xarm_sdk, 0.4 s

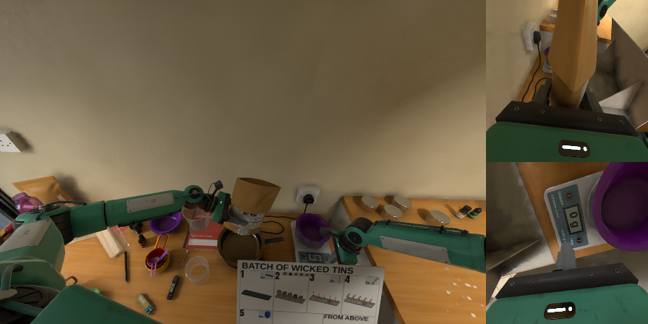R 564 -199 80, -2 14 -99, 99 15 0, 0. L 556 158 224, 23 -87 -43, -97 -25 0, 59. Base. Head 18 38. Camera 138 28 828, 75 24 -62, 31 -95 0
right.set_servo_cartesian([564.5, -199.0, 79.5, 179.9, -8.2, 98.9])
right.set_gripper_position(0)
left.set_servo_cartesian([556.4, 157.7, 223.8, -179.9, -64.4, -75.6])
left.set_gripper_position(452)
base.move(0.0, 0.0, 0.0)
head.move(17.9, 37.9)

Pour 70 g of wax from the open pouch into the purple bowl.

right.set_servo_cartesian([564.4, -199.1, 79.5, 179.9, -8.2, 98.9])
right.set_gripper_position(3)
left.set_servo_cartesian([610.7, 79.6, 221.7, -180.4, -60.0, -75.5])
left.set_gripper_position(379)
base.move(0.1, -0.1, 0.0)
head.move(17.8, 38.0)
